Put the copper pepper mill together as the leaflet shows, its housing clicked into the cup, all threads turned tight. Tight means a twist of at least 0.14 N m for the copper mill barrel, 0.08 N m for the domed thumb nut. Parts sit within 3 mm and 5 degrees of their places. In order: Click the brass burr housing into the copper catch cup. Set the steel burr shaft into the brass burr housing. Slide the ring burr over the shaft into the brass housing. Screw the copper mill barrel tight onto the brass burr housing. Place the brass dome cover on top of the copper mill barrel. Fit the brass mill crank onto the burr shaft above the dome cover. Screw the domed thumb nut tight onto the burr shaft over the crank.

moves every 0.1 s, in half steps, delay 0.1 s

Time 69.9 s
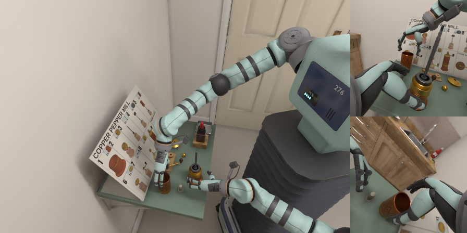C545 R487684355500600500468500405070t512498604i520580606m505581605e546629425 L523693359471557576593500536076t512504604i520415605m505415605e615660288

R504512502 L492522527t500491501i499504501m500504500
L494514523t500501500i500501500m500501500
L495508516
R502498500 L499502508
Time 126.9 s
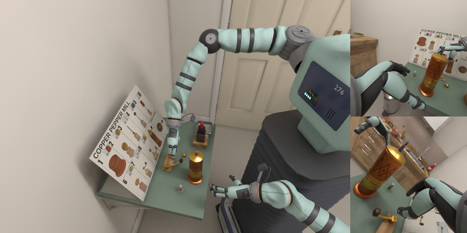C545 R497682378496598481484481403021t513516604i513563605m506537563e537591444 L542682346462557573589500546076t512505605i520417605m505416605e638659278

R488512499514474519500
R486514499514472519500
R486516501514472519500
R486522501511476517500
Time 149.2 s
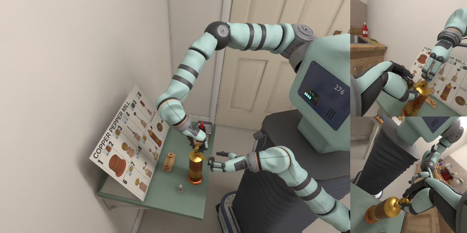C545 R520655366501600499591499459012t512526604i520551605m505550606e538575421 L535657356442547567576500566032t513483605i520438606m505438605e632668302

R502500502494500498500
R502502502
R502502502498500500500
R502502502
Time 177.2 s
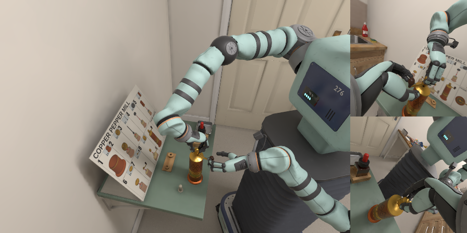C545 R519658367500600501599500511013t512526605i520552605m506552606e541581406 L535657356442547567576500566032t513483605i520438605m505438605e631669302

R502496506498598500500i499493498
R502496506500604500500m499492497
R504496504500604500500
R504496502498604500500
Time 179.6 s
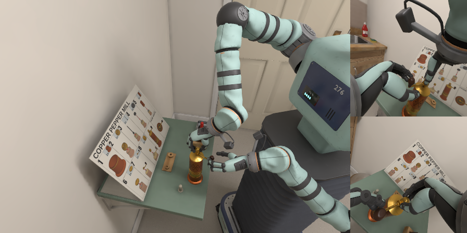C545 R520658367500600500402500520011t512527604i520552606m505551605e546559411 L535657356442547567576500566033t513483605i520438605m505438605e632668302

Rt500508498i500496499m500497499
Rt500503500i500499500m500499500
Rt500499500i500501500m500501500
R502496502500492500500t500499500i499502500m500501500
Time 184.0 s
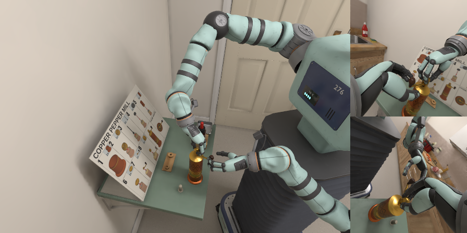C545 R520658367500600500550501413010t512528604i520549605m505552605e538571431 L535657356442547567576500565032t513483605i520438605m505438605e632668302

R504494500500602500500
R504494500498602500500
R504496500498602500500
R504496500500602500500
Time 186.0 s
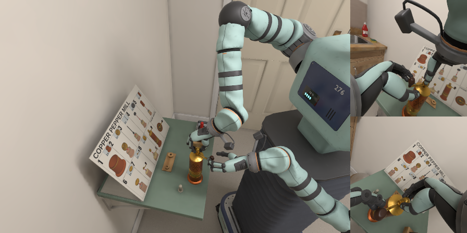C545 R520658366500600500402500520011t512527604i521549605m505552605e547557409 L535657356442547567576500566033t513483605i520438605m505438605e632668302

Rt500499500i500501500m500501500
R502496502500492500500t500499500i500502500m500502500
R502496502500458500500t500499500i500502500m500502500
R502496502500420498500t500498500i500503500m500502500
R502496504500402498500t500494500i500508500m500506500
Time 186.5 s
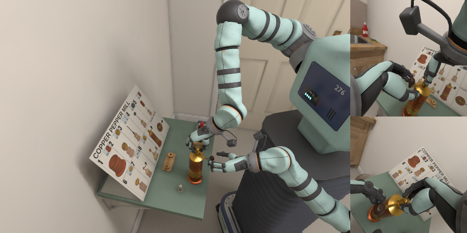C545 R521658366500600500400500498015t512525604i521551605m505555605e546558413 L535657356442547567576500565032t513483605i520438605m505438605e632668302

R500498504498398500500t500494500m500505500e481514594
R500498504498398500500i499506500m500503500
R502498502500396500500i499502500
R502498500500396500500
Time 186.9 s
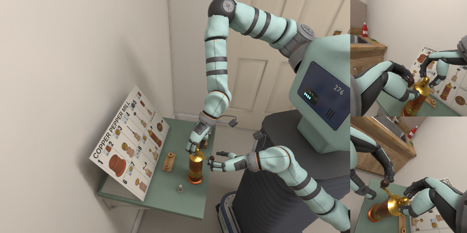C545 R520658367500600501429501429027t512520604i520559605m505559605e542560431 L535657357442547567576500566032t513483605i520438605m505438605e632668302

R502496500498398500500
R502496500498398500500e500500476
R500496502500398500500
R502498502502398498500e489530467
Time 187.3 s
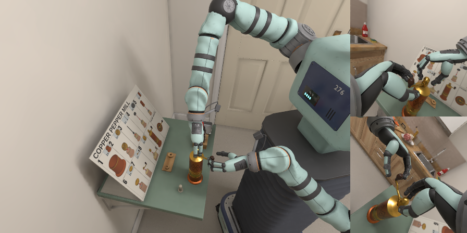C545 R520658366499600500499500400027t512519604i520559605m505559605e542559432 L535657356442547567576500566032t513483605i520438605m505438605e632668302

R502498500502398498500e484550475
R502498502500398500500e482562473
R502498504500400500500
R502496502502400500500
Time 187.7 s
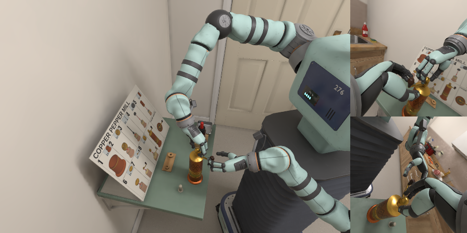C545 R520658367500600499570500428027t512519604i520559605m505559605e539568426 L534657356442547567576500566032t513483605i520438605m505438605e632668302

R504498498502400500500e505552431
R506498498502400500500
R506498500502406500500
R504496500502442500500
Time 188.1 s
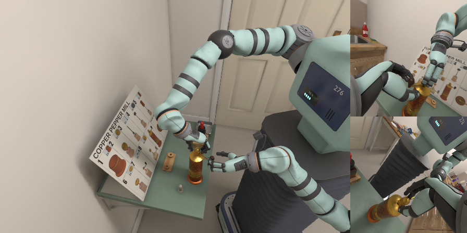C545 R520658367500600500600500496027t512519604i520559605m505559605e540578412 L535657356442547567575500566032t513483605i520438605m505438605e632668302

R504496500500480500500
hold
hold
hold
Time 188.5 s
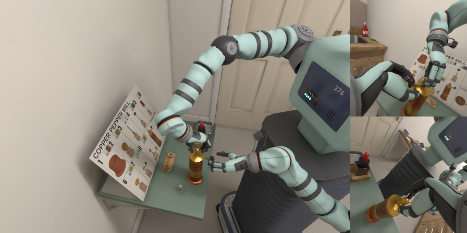C545 R520658366500600500599500513027t512519604i520559605m505559605e542580406 L535657356442547567576500566032t513483605i520438605m505438605e632668302

hold
R502498502t500505500i500495500m500495500
R500498502
Rt500505500m500495500
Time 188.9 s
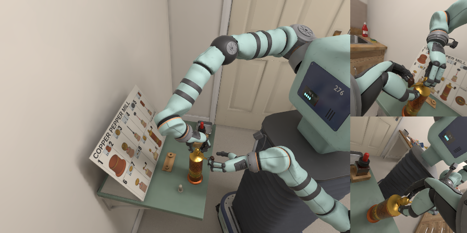C545 R520658366500600500599500513023t512521604i520557605m505557605e542580406 L535657356442547567576500566032t513483605i520438605m505438605e632668302

R500498504502500502500t500504500i500495500m500495500
Rt500504500i500495500m500495500
R502496502500500500500t500504500i500495500m500495500
Rt500499500i500495500m500500499
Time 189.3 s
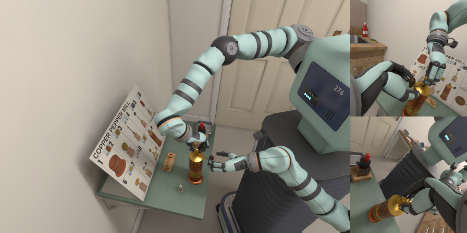C545 R519658367499600501599500513014t512525605i520551605m505552606e542581406 L535657356442547567576500566032t513483605i520438605m505438605e632668302

R502498502500506500500t500503499i500499500m500498499
R502498502500542500500t501508498i499497499m500496498
R502498504500580500500t502514496i499496498m500493498
R502496506498598500500t502511497m500494498
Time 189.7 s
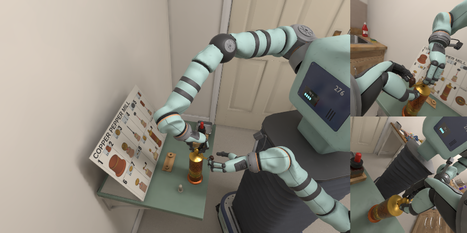C545 R520658367500600501600500500013t512525604i520550606m505552605e541580409 L535657356442547567576500566032t513483605i520438605m505438605e632668302

R502496506498602500500t502512496m500493497
R502496504498604500500t502512496i499494498
R504496502498604500500t502513496
R504496500500604500500m499493497
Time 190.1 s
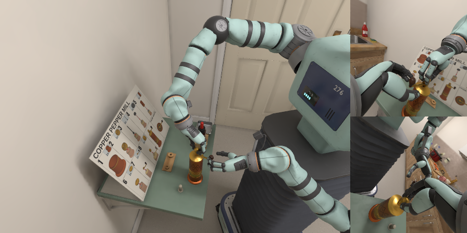C545 R520659367500600501566501425011t512527604i520550605m506551605e538573427 L535657356442547567576500565032t513483605i520438605m505438605e632668302

R504496500500602500500
R504494500498602500500
R504494500498602500500
R504496500500602500500
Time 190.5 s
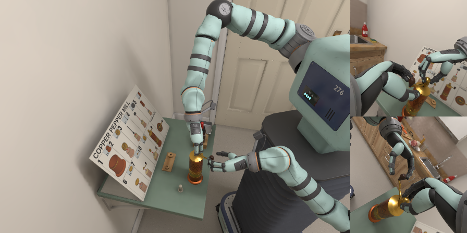C545 R520658367501600500494500400010t512527604i520550605m505551605e541563435 L535657356442547567576500566032t513483605i520438605m505438605e632668302

R504496500500602500500
R502496500500602502500
R502496498500602502500e515484437
R502496498500600502500e502508454
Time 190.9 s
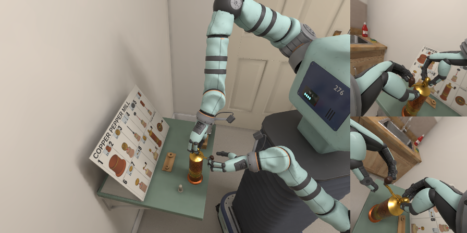C545 R520658367501600499426500433010t512527604i520550605m505551605e545554426 L535657356442547567576500566033t513483605i520438605m505438605e632668302

R502496500502600500500e490530473
R504498500502602500500e491536463
R504498500502594500500
R504496498500558500500
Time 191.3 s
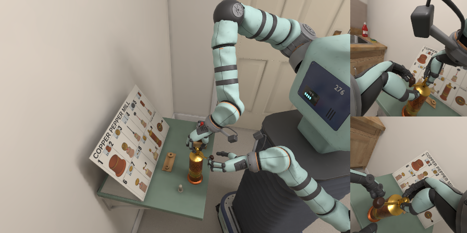C545 R520658367500600499400500494010t512527604i520550605m505551605e544558418 L535657356442547567576500566033t513483605i520438605m505438605e632668302

R506496496500520500500
hold
hold
hold
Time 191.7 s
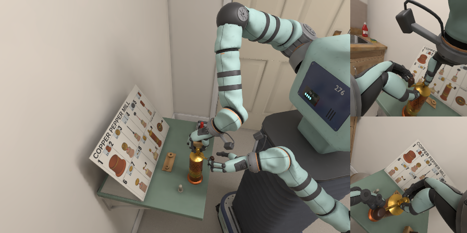C545 R521658367500600500402500520010t512527604i521550605m505551605e546559411 L535657356442547567576500566033t513483605i520438605m505438605e632668302

hold
R500496500
hold
hold
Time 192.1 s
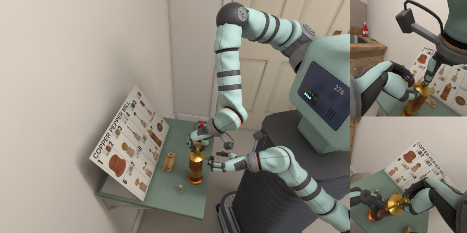C545 R520658367500600500402500520010t512527604i520550605m505551605e546559411 L535657356442547567576500566033t513483605i520438605m505438605e632668302

hold
Rt502506498i499497499m500497499
Rt500500499i500499500m500499500
Rt500499500i500501500m500501500
R502496500500494500500t500499500i500502500m500502500
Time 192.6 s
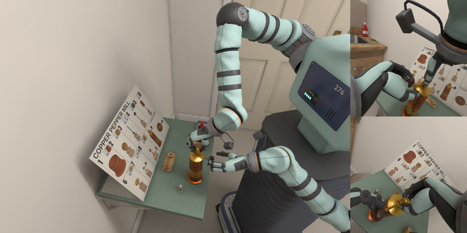C545 R520658367500600500402500520012t512526604i521550605m505551606e546559411 L535657356442547567576500566032t513483605i520438605m505438605e632668302

R502496500500458500500t500499500i500503500m500503500
R502496502500420500500t500498500i500503500m500503500
R502496504498402500500t500494500i500508500m500506500
R500498506498398500500t501495500
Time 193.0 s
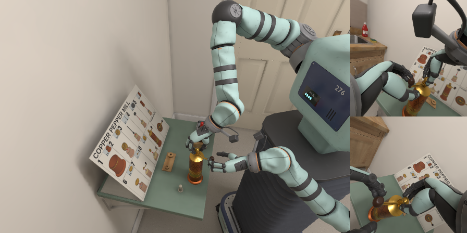C545 R520658366500600500401501489016t512524604i521553605m505554606e543560420 L535657356442547567576500565032t513483605i520438605m505438605e632668302

R500498506500396500500i499505500e494506573
R502498502500396500500
R504496498498398500500
R504496498498398498500
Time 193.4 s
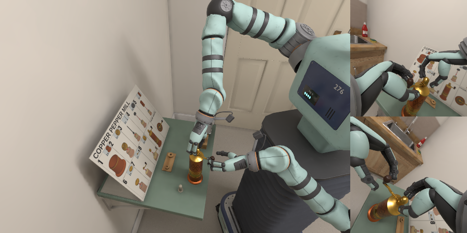C545 R520658367500600500444500417027t513520604i520559605m505559606e541561435 L534657357442547567576500566032t513483605i520438605m505438605e632668302

R502496500500396498500
R500496500500396500500m501500500e499508456
R502496500500398500500e488534475
R502498502500398500500e481556487
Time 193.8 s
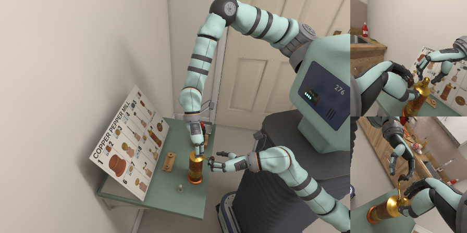C545 R520658366500600500519500402027t513519604i520559605m505559606e542559428 L535657356442547567576500566032t513483605i520438605m505438605e632668302

R500498504502400500500e480566477
R500500504502400500500
R504498502502400500500
R506496500502400500500e504548429
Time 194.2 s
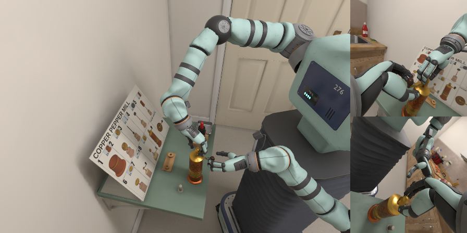C545 R519658367500600500576500435027t513519604i520559605m506559606e539571423 L534657357442547567575500566032t513483605i520438605m505438605e632668302

R506496498502398500500
R506498498500406500500e515540433 Le498500496
R504498500500442500500
R504498502502480500500
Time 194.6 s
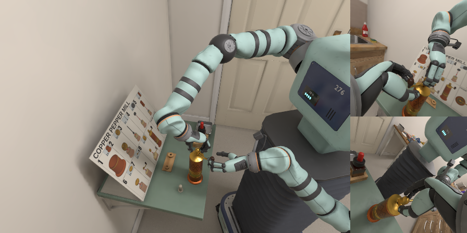C545 R520658366500600500600500509027t513519604i520559605m506559606e541580408 L535657356442547567576500566032t513483605i520438605m505438605e632668301

R502496504
hold
Rt500502501i500497500m500497500
R502498502t500504501i500495500m500494500
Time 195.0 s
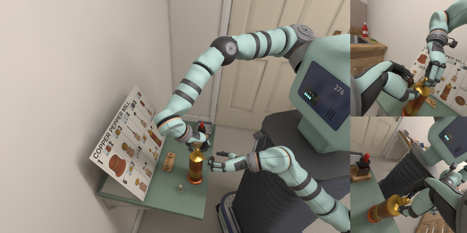C545 R520658367500600501599500513027t513519604i520559605m506559606e541581406 L535657356442547567576500566032t513483605i520438605m505438605e632668301

R502498502t500504500i500495500
R500498504t500506500i500495500m500494500
R500498504498500502500t500506500i500495500m500494500
Rt500505500i500495500m500494500
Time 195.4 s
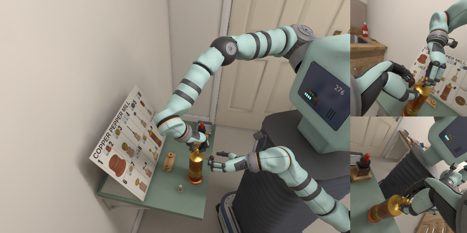C545 R519658367500600501599500513016t513524605i520553605m506553606e541581406 L535657356442547567576500566032t513483605i520438605m505438605e632668301

Rt500501500i500494500m500499500
Ri500494500m499500499
R502498502500506500500t500507498i500498499m499495498
R502498502500540500500t501516495i499495497m499491496
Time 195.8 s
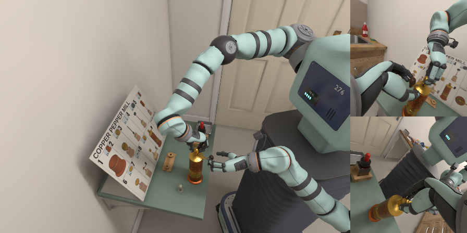C545 R519658367499600500599501513013t513524605i520549606m506552606e541581407 L535657356442547567576500566032t513483605i520438605m505438605e632668301

R502498504500576500500t502521493i498494497m499489496
R502496506500592500500i498493497
R502496506498596500500t503521492i498492497m500488495
R502496504498596500500t503523491i498490496m500486494
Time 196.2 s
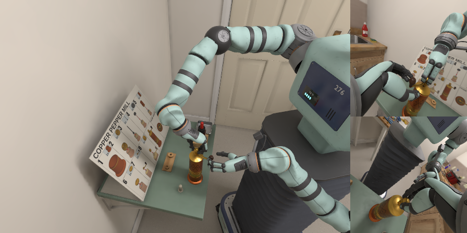C545 R519659367499600501591501458010t512527605i519549605m505551606e538578418 L535657356442547567576500565032t513483605i520438605m505438605e632668301

R504496502498596500500
R504496502498596500500
R502496502498596498500
R502496502500596498500
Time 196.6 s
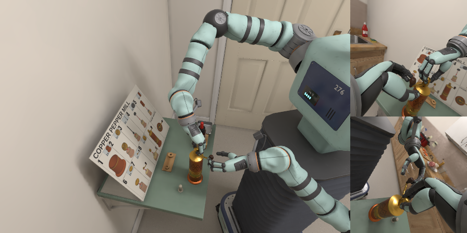C545 R520659367499600501541501409010t513527605i519549605m506551606e538570434 L535657356442547567576500565032t513483605i520438605m505438605e632668301

R504496502500596500500
R504496500500596500500
R504496500500590500500
R502496502500556502500
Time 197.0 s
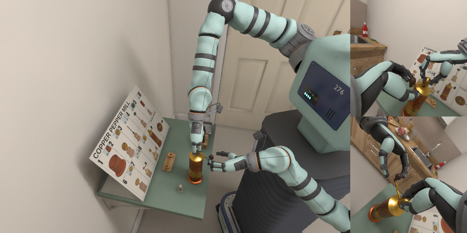C545 R520659367501600500471501404010t513527605i519549605m506551606e542560434 L535657356442547567576500566032t513483605i520438605m505438605e632668301

hold
R502496504t502521492i499491497m499488494
Rt501517494i499493497m499489495
R502496502500502500500
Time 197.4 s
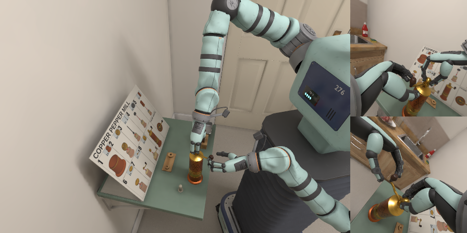C545 R520658367500600500455500410010t513527605i520549605m506551606e544556430 L535657356442547567576500566032t513483605i520438605m505438605e631668301

R504496500500532500500
R504496498500572500500i499493498
R504496500502568500500t501519493e516482449
R504496502502532500500t502521492i499491497m498487494
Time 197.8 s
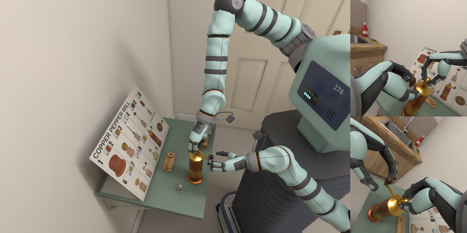C545 R520658367501600500429500430010t513527605i520549605m506551606e545553424 L535657356442547567576500566032t513483605i520438605m505438605e632668301

Rt501518494i499493497m498489495
Rt501517494m499489495
hold
hold
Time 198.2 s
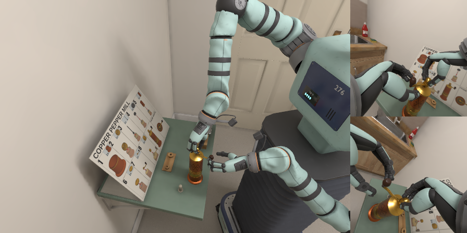C545 R520658367501600500424501435010t513527605i520548605m505551606e546552422 L534657356442547567576500566032t513483605i520438605m505438605e631668301

hold
hold
R504496502
hold
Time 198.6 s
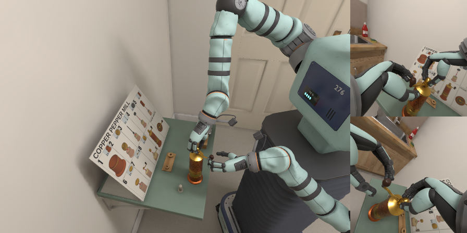C545 R520658367501600500424501435010t513527605i520548605m506551606e546552422 L535657356442547567576500566032t513483605i520438605m505438605e631668301

hold
R502496500500544500500e501504482
R502496500500582500500e498514474
R506496502500560500500t501519494
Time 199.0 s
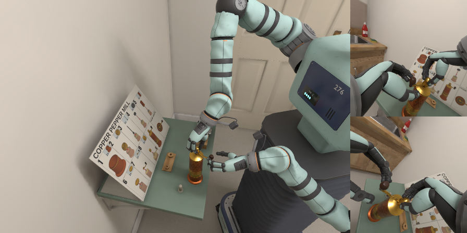C545 R520658367501600500412501453010t513527605i520548605m506551606e546553420 L534657356442547567576500566032t513483605i520438605m505438605e632668301

Rt502521492i498492497m499487494
R502496502500504500500t502519494i498493498m499488495e498502500
Rt501517494i498494498m499489495e498504500
hold
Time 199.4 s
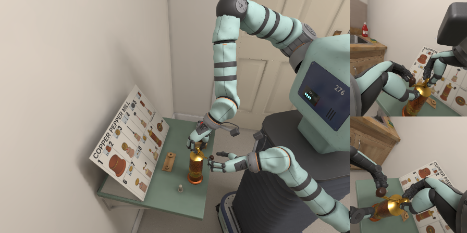C545 R520658367501600500405501470010t513527605i520549605m506551606e546554418 L535657356442547567576500566032t513483605i520438605m505438605e631668301

R504496502500502500500
R502496500500536500500e494516494
R502496500500576500500e494526474
R504498502502564500500t502519493i499493497
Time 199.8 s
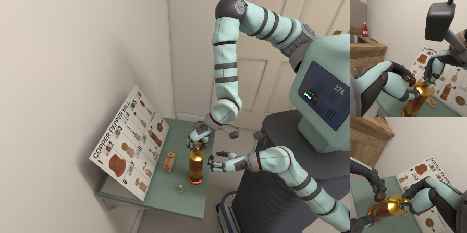C545 R520658367501600499401501489010t513527605i520549605m506551606e545556418 L535657356442547567576500566032t513483605i520438605m505438605e631668301

R504496500502526500500t502521492i499492497m499487494
R504496500500506500500t502518494i499494498m499489495
Rt502519493m499488494
Rt502518494m498489495
